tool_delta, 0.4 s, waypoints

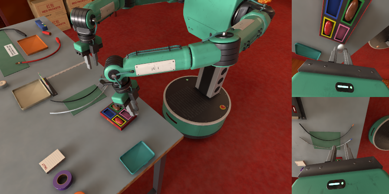R -248 517 685, -4 100 -6, 62 7 78, 27. L -53 592 474, 26 96 -11, 46 -3 89, 20. Camera 652, -1 73 68, 100 1 0

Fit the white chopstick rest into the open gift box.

R500500499501500500500 L531493497508510523480
